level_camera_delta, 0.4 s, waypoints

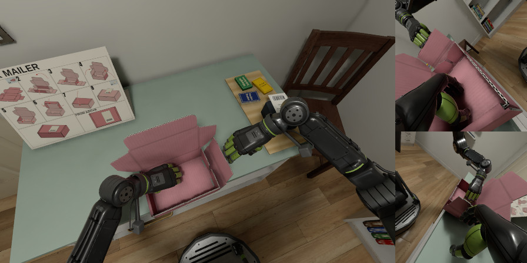R 147 568 225, -5 100 -1, -94 -5 -33, 63, tips 15 8 124, 21 85 126, 4 87 125, -12 86 122, -28 88 109. L -107 653 153, -5 98 20, -94 2 -35, 42, tips 15 -19 124, 21 -75 125, 4 -76 125, -13 -77 122, -28 -78 110. Base. Camera 1471, 0 87 49, 100 0 0

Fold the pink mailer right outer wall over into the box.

R442488478496495507476t501522497i500490499m500494499r500497500l500498500 L499502499500500500501t499500500i501499500m500500500r500500500l500500500 B500500500
